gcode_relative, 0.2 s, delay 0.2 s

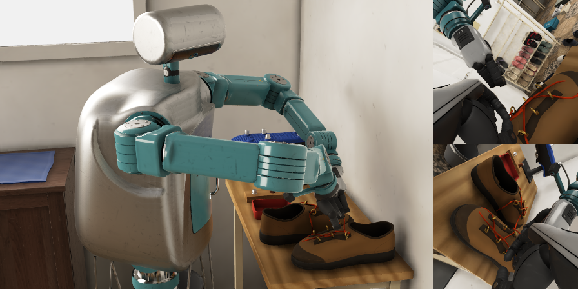R 475 25 131, 44 -15 -89, -8 98 -21, 5, tips 18 33 107, 18 61 108, 6 43 74. L 483 126 112, 30 -15 -94, -21 95 -22, 0, tips 17 -39 107, 19 -51 108, 7 -44 66. Base. Camera 469 -1337 817, -20 92 -32, 98 21 -2

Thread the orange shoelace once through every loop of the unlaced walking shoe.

T1 G91 G1 X3.0 Y-1.0 Z-1.4 A-0.3 B-0.4 C1.5 S4.2
T2 G91 G1 X-0.9 Y-0.7 Z-3.5 A2.7 B-2.7 C2.2 S0.0
